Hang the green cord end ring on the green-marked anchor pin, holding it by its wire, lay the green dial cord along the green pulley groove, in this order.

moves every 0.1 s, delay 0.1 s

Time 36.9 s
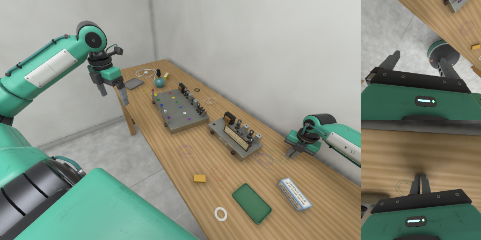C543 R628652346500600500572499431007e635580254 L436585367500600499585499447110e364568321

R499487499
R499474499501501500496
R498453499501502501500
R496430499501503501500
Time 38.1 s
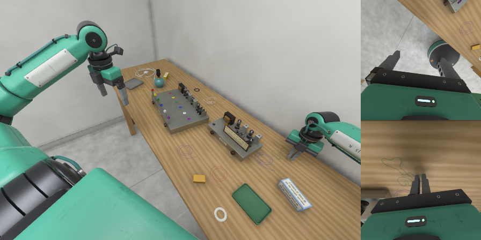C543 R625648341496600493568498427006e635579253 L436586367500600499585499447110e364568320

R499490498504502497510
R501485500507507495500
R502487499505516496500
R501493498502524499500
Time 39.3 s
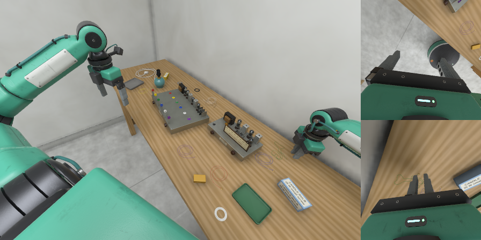C543 R625641340501600499468500405016e639577248 L436585367500600499585499447110e364568321

R500499497500533500500
R499499497501533500500
R500500497501533500500
R500500497500533500500
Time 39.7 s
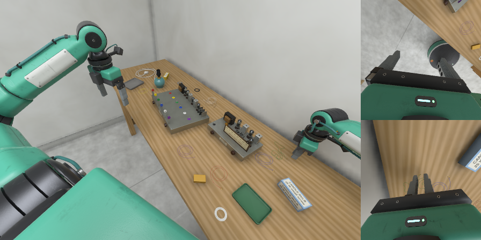C543 R625641339500600500427500432016e639578247 L436585367500600499585499447110e364568321

R500500497500529500500
R499501497500525500500
R500500497500519500500
R500499498500513500500
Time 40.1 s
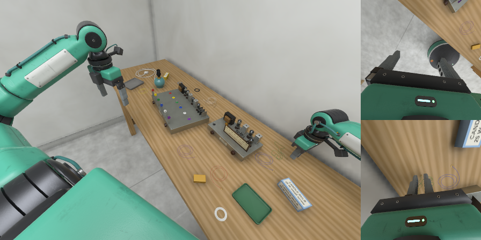C543 R624641339500600499407500464016e639579247 L436585367500600499585499447110e364568321

R500499498500507500500
hold
hold
hold
R498506504500500500484
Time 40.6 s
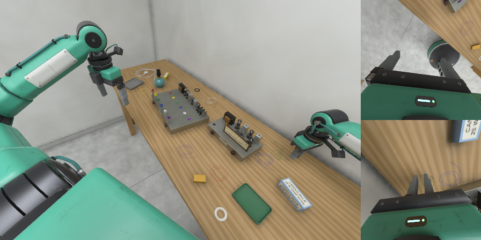C543 R624641339500600499405500470016e639579247 L436585367500600499585499447110e364568321

R495514508
R494518508
R496516505
R499510501
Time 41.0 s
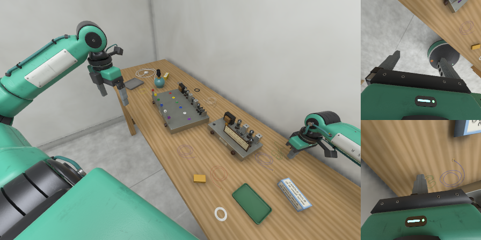C543 R622647342500600499405500470000e636582250 L436586367500600499585499447110e364568320

hold
R500499499
hold
hold
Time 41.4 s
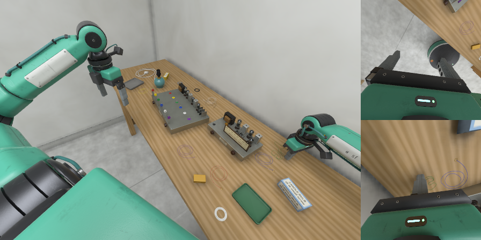C543 R622649342500600499405500470000e636583251 L436585367500600499585499447110e364568321

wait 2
R501500498
R501501498
R501501497
R502501497
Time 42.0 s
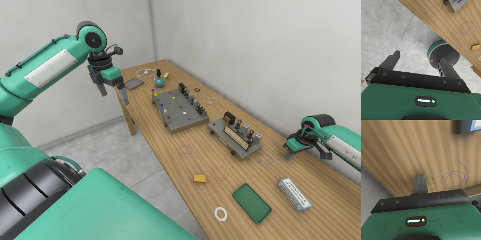C543 R623649342500600499405500470000e636583250 L436585367500600499585499447110e364568321

R502501497
R502501497
R501501497
R501502497
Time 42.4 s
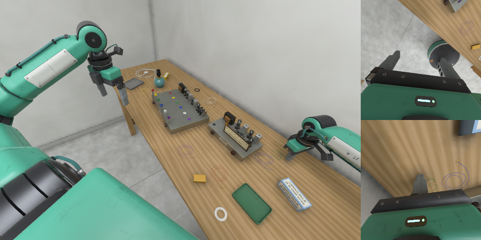C543 R623650341500600499405500470000e637583250 L436585367500600499585499447110e364568321

R501503498
hold
R499500499
hold
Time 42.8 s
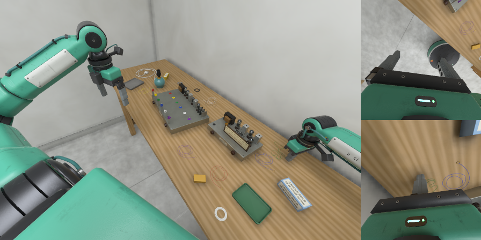C543 R624650341500600499405500470000e637583250 L436586367500600499585499447110e364568321

R499500500
hold
R500500499
hold
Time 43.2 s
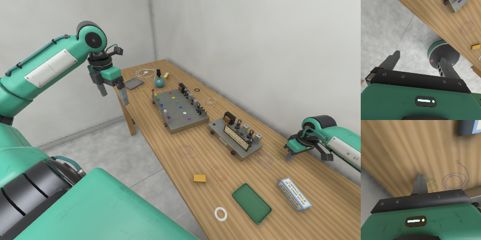C543 R623650341500600499405500470000e637583250 L436585367500600499585499447110e364568321

hold
R500494498501499500516
R500487497
R502485495501500500500
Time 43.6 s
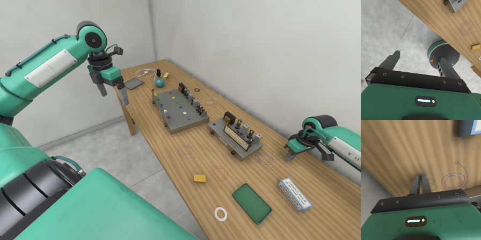C543 R623648341500600500405500469016e637582249 L436585367500600499585499447110e364568320

R502488493
R501493495
hold
hold
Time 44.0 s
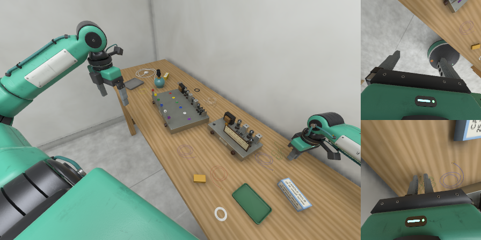C543 R624644339500600500405500470016e639581247 L436585367500600499585499447110e364568321

hold
hold
hold
hold
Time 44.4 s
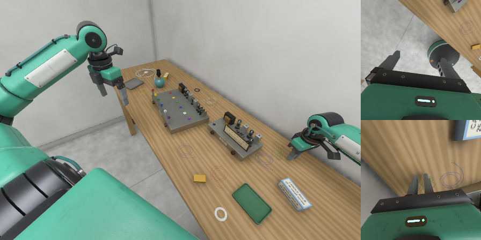C543 R624644339500600500405500470016e639581247 L436585367500600499585499447110e364568321

R501500498
hold
R501499498
hold
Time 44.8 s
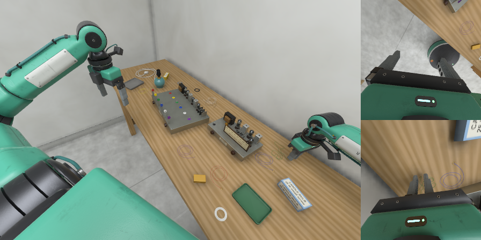C543 R624645339500600500405500470016e639581247 L436585367500600499585499447110e364568321

hold
hold
R500504503500500500484
R500509506
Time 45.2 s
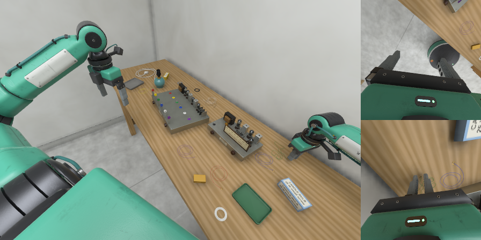C543 R624646340500600500405500470000e638581248 L436585367500600499585499447110e364568321

R500512506
R500511503
R501507500
hold
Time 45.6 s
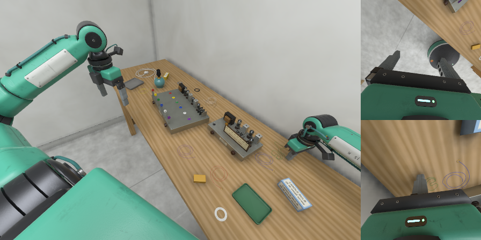C543 R624650342500600500405500470000e637583250 L436586367500600499585499447110e364568320

hold
hold
hold
hold
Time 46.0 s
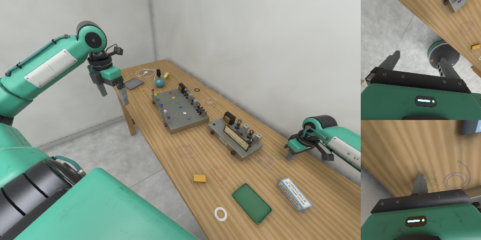C543 R624650342500600500405500470000e637583250 L436585367500600499585499447110e364568321

hold
R501501498
hold
R501502498
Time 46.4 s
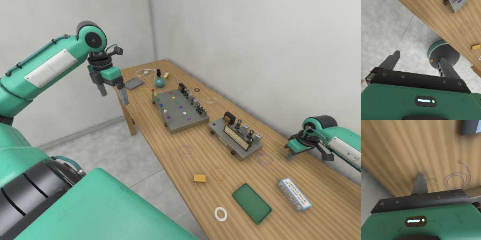C543 R624650342500600500405500470000e637583250 L436585367500600499585499447110e364568321

R501503498
R501502498
R501501498
R501501498
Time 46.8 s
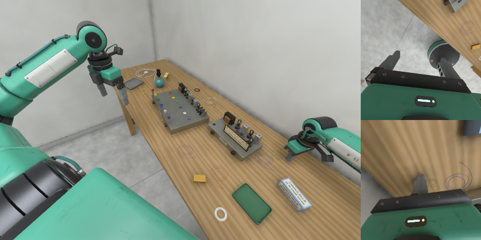C543 R624651341500600500405500470000e637584249 L436585367500600499585499447110e364568321

hold
R500500498
hold
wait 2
R501494498500499501516
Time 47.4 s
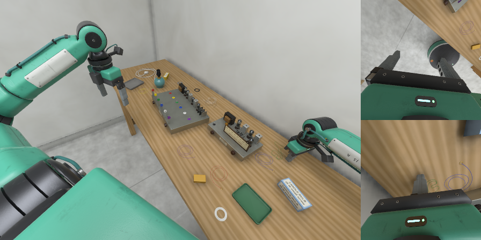C543 R624652341500600500405500470000e637584249 L436585367500600499585499447110e364568321

R501488498500497501500
R502488498500492500500
R502492497500487500500
R502494497500485500500
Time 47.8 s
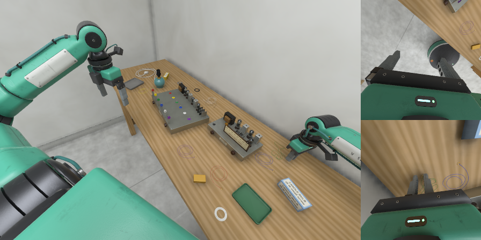C543 R625648341500600500408500462016e638582248 L436585367500600499585499447110e364568321

R502494497500484500500
R503494497500484500500
R503494497500484500500
R502495497500485500500
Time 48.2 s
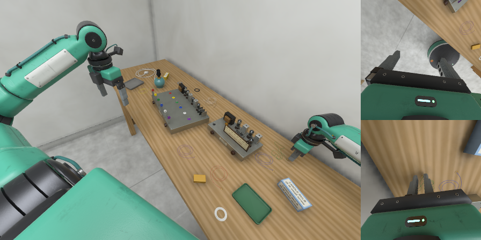C543 R626646340500600500419500441016e639580248 L436585367500600499585499447110e364568321

R502496497500487500500
R502496497500490500500
R501496498500493500500
R501498498
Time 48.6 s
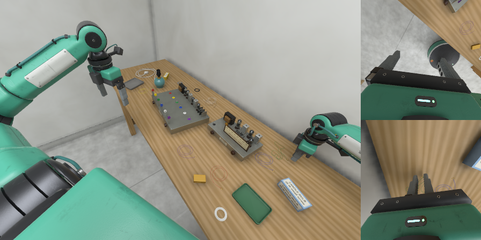C543 R627644339500600499431499427016e639579247 L436585367500600499585499447110e364568321

hold
hold
R500499499
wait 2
R500500499501504500497
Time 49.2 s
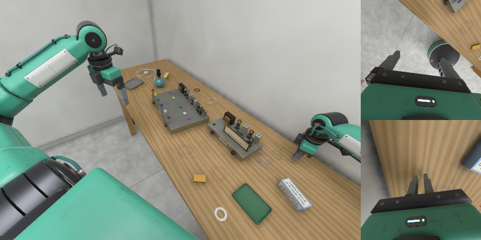C543 R627644339500600499432499427016e639579247 L436585367500600499585499447110e364568321

R499502500501509500500
R498503500500513500500
R497504500500516500500
R497505500500517500500
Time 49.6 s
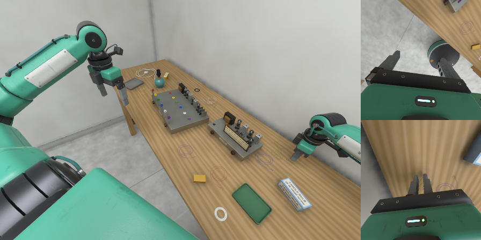C543 R626646340500600500418500443013e639581247 L436585367500600499585499447110e364568321

R497505500500518500500
R496505500500518500500
R496505500500518500500
R497504500500517500500
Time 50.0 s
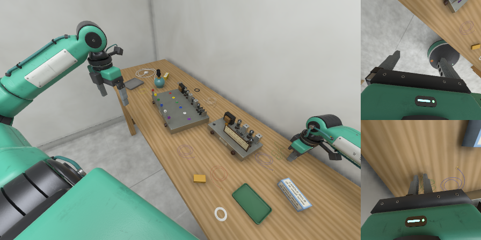C543 R624649340500600500406500466013e638583248 L436585367500600499585499447110e364568321

R498503500501515500500
R499503500501512500500
R499502499500508500500
R499500499500504500500
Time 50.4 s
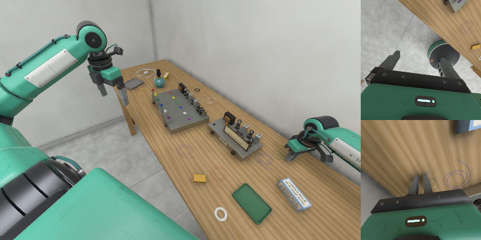C543 R624650341500600500402500481013e637584248 L436585367500600499585499447110e364568321

hold
hold
hold
R500501499
R500502499
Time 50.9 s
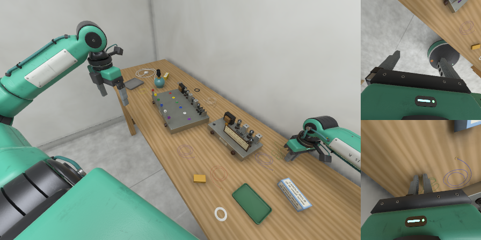C543 R623650341500600500402500482013e637584249 L436585367500600499585499447110e364568321

R500502498
R501502498
R501502499
R500502499
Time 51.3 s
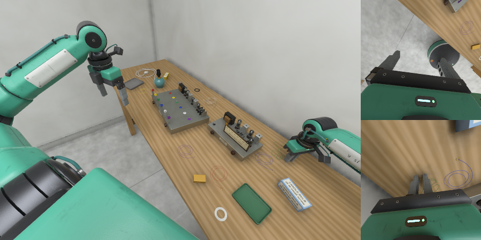C543 R624651341500600500402500482013e637584248 L436585367500600499585499447110e364568321

R500502499
R500502499
R500499499
hold
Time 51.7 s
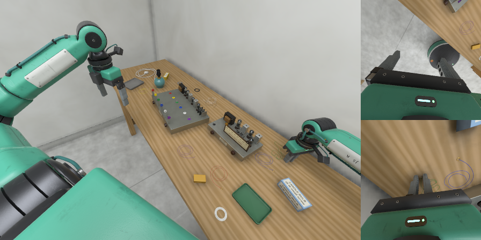C543 R624652341500600500402500482013e637585249 L436585367500600499585499447110e364568321

hold
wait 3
R501499498
R502500499
hold
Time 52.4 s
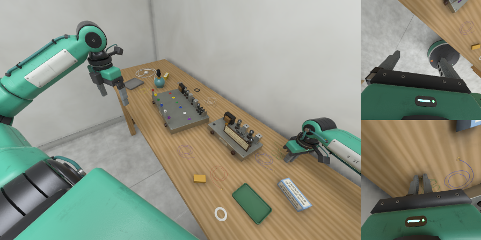C543 R624652341500600500402500482013e637585248 L436585367500600499585499447110e364568321

hold
hold
R500499499500500500495
hold
hold
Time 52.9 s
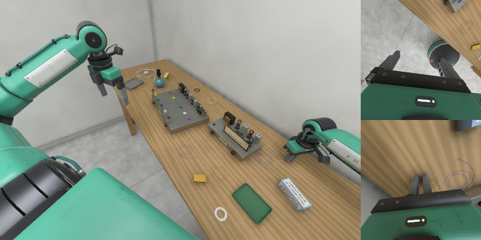C543 R624652341500600500402500482007e637585249 L436585367500600499585499447110e364568321

hold
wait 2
R500496498
R500491498
R500485499500498500500
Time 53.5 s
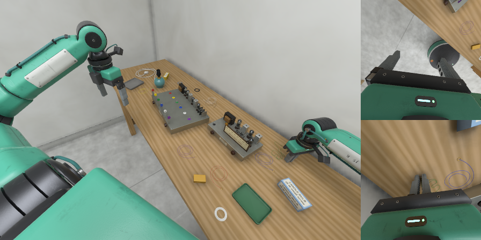C543 R624651340500600500402500482007e637584248 L436585367500600499585499447110e364568321

R499480499500497500500
R499469499500495501500
R498459498500493501500
R497449498500491500500
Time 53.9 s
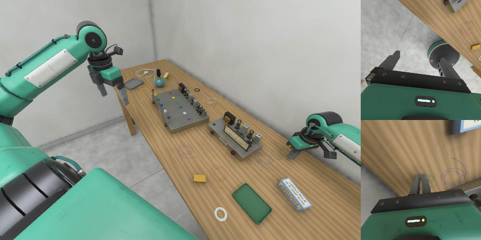C543 R623640340499600500403499476007e639578248 L436585367500600499585499447110e364568321

R497442498500490500500
R497438498500490500500
R496438497500490500500
R495438497501489499500
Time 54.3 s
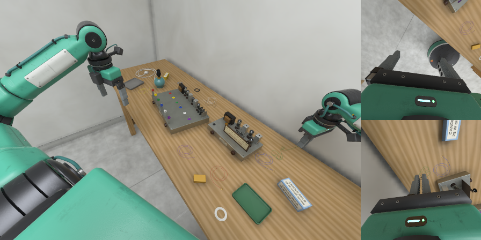C543 R621612340500600500408500460007e640567248 L436585367500600499585499447110e364568321

R495438498502489498500
R494439498504490497500
R493439498506490496500
R493438498507490495500
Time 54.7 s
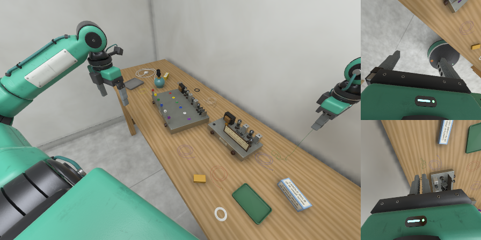C543 R619589340503600505415505448007e640554248 L436586367500600499585499447110e364568321

R493438498507490495500e497464498
R492439498507490495500e495457497
R492439498507490495500
R492438498507490495500e492465498
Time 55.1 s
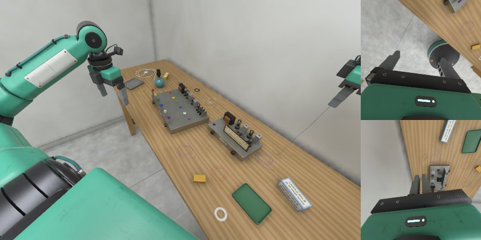C543 R616563339509598517424518437007e639538247 L436586367500600499585499447110e364568321

R492438498507490495500e490461495
R491438498507490495500e489463495
R490438497507490495500
R487439496507490495500
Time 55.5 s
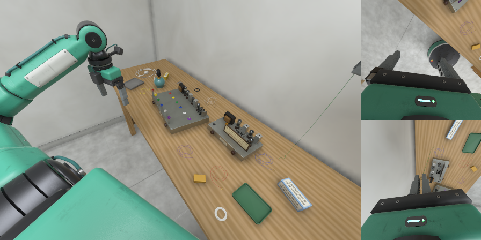C543 R612536339513595528437530429007e634523245 L436585367500600499585499447110e364568321

R482443494507489495500
R469454489506488496500e487469492
R456467483504488498500e488472491
R447481478502489500500
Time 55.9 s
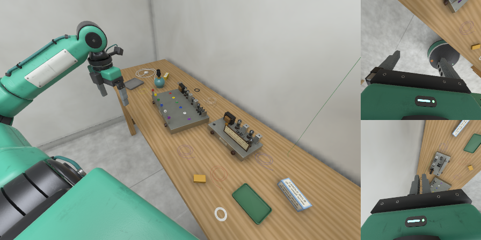C543 R601514336514591539451540422007e629510242 L436586367500600499585499447110e364568320

R443493477500489500500
R442499478500489501500
R441500479500490501500
R440500481500490502500
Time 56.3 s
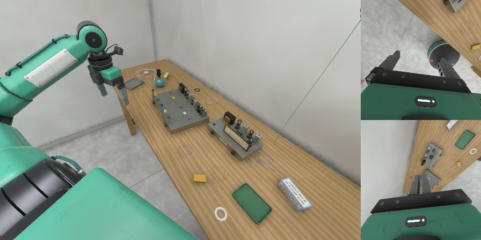C543 R576511327507591542465541416007e625507244 L436585367500600499585499447110e364567321

R439500482500489502500
R439500484499489502500
R440500485499489503500e479490516
R446500486500491503500
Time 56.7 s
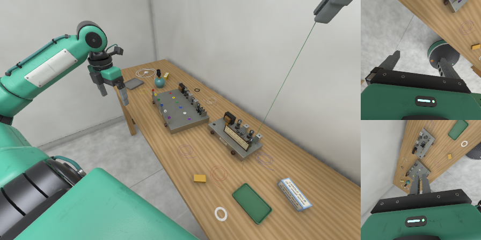C543 R550511321499591542478540411007e617502251 L436585367500600499585499447110e365567321

R455499487500492502500
R466499490500494502500
R476499494500495501500
R488499496
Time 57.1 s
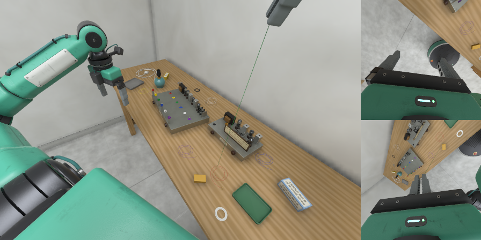C543 R532511317492591541486540409007e611500255 L436585367500600499585499447110e365567321

hold
R501499497500500501500
hold
hold
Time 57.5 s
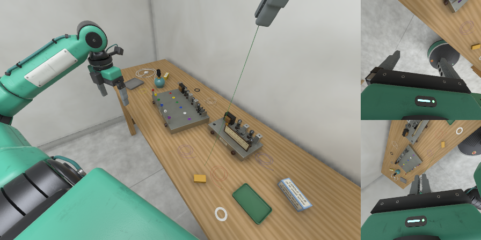C543 R530511316491591541488540409007e610500256 L436585367500600499585499447110e365567321

hold
hold
hold
hold
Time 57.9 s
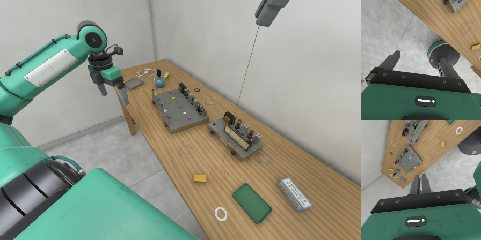C543 R530511316491591541487540409007e610500256 L436585367500600499585499447110e365567321

hold
hold
hold
hold
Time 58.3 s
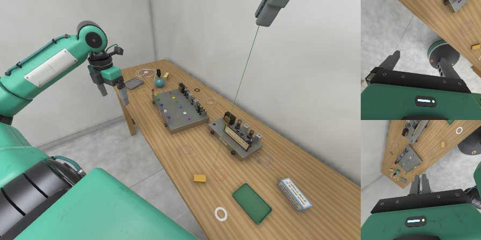C543 R530511316491591541487540409007e610500256 L436585367500600499585499447110e365567321

hold
hold
hold
hold
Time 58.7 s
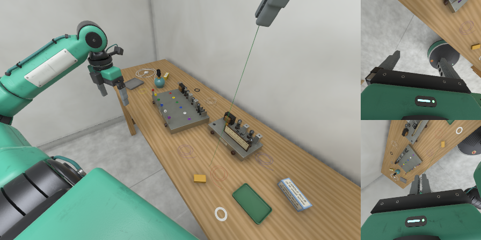C543 R530511316491591541487540409007e610500256 L436585367500600499585499447110e365567321

hold
hold
hold
hold
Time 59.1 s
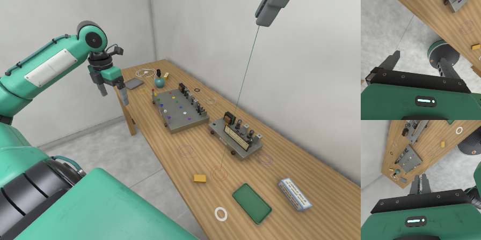C543 R530511316491591541487540409007e610500256 L436585367500600499585499447110e365567321

hold
hold
hold
hold
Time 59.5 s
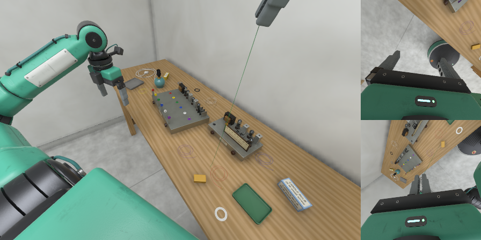C543 R530511316491591541487540409007e610500256 L436585367500600499585499447110e365567321

hold
hold
hold
hold
